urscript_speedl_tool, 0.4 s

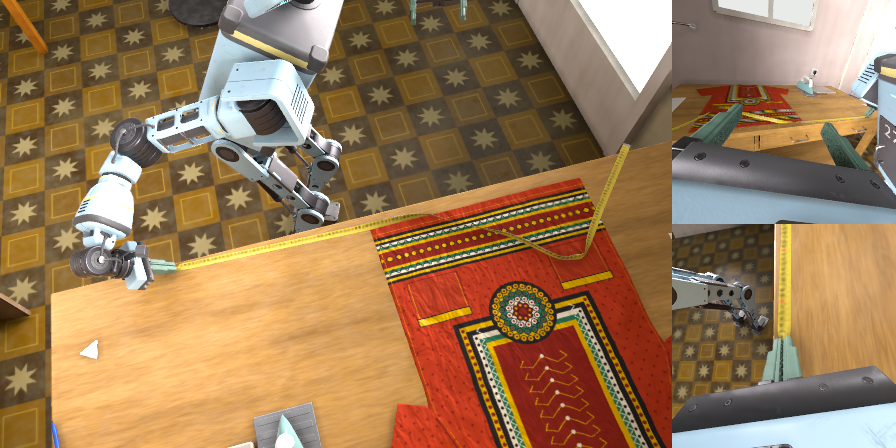R -498 1303 577, 58 77 25, 40 0 -92, 2. L 196 1030 1123, -9 7 -99, -99 12 9, 110. Camera 1319, -5 88 47, 100 6 0

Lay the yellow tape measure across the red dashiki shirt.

speedl(in_tool([0.039, 0.014, -0.025, -0.04, 0.04, 0.04]), a=5) # right
rq_move(255) # right
speedl(in_tool([0.000, 0.000, 0.000, 0.00, 0.00, 0.00]), a=5) # left
rq_move(0) # left
